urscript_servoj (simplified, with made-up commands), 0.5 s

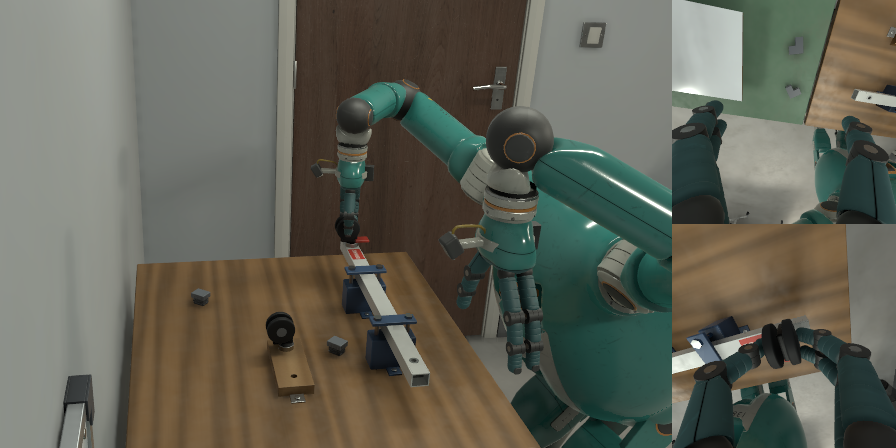R joints 138 105 -89 129 114 -93 163, 376 -305 131, 0 1 -100, -34 -94 -1, 28, tips 0 -24 145, 12 20 146, -12 23 146. L joints 164 96 -103 91 -64 115 -60, 442 393 291, 0 0 -100, 0 -100 0, 126, tips 0 75 145, 12 -74 147, -12 -74 147. Torso joints 354. Base. Camera 896 1099 753, -31 -87 -38, -95 31 5
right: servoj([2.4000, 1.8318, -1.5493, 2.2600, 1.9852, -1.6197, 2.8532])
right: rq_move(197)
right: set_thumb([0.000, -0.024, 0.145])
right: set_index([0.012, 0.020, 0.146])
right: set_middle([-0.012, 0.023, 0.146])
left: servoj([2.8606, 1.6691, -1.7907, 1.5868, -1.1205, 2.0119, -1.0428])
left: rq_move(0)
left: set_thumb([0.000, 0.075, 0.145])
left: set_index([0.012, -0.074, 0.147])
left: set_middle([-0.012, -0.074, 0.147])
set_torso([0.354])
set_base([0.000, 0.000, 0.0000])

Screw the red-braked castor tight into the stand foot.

right: servoj([2.4008, 1.8235, -1.5271, 2.2419, 2.0003, -1.6431, 2.6277])
right: set_thumb([0.000, -0.025, 0.145])
right: set_index([0.012, 0.021, 0.145])
right: set_middle([-0.012, 0.025, 0.146])
left: servoj([2.7040, 1.5881, -1.6730, 1.6838, -1.0869, 1.8995, -0.6268])
left: rq_move(40)
left: set_thumb([0.000, 0.062, 0.146])
left: set_index([0.012, -0.060, 0.147])
left: set_middle([-0.012, -0.060, 0.147])
set_base([0.000, 0.000, -0.0001])
